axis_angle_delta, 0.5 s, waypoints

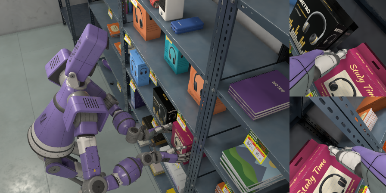R 496 -329 125, 72 64 -26, 60 -77 -22, 31, tips 68 88 87, 32 126 112, 6 140 114, -21 132 110. L 494 -263 128, 70 -67 -26, -63 -74 23, 31, tips 69 -88 86, 32 -128 111, 6 -140 115, -21 -132 110. Base. Camera -29 -1147 1467, 27 65 -71, 92 -39 0

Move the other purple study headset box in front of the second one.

right position: -5.2 0.5 0.1; rotation: -0.09 0.02 1.00 0.2; gripper: 4.8; thumb: 0.0 0.0 0.0; index: 0.2 2.0 -1.9; middle: 0.0 1.6 -1.6; ring: -0.3 1.7 -1.7
left position: -3.4 0.9 0.1; rotation: -0.03 -0.14 -0.99 0.5; gripper: 4.8; thumb: 0.0 0.0 0.0; index: 0.2 -1.8 -1.8; middle: 0.0 -1.6 -1.7; ring: -0.2 -1.7 -1.6
base: 0.0 0.0 0.0
